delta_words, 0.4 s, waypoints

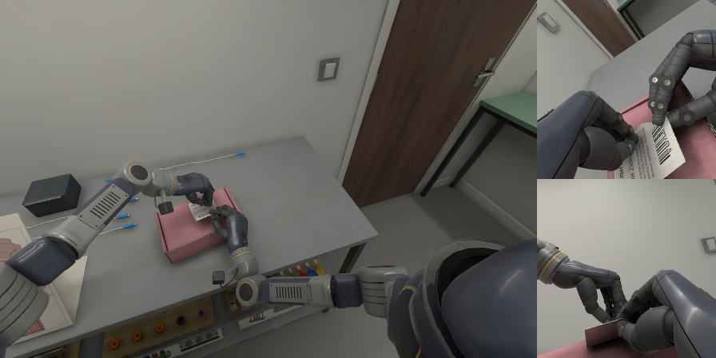R -161 570 422, -75 19 63, 35 -69 63, 0, tips 14 42 123, 19 51 125, 3 51 125, -12 49 120, -28 49 109. L -192 584 476, 15 98 11, -79 19 -59, 0, tips 14 -46 122, 21 -50 125, 4 -49 124, -12 -51 121, -28 -53 110. Base. Head -23 45. Camera 1523, 0 71 71, 100 0 0

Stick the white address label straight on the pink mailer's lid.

R right 0 tipaway 0t501501500i501499500r500501500l500500500 L down 10 near 3 tipaway 0t507464477i498525486m501510494l500500500 B500500500 E501500
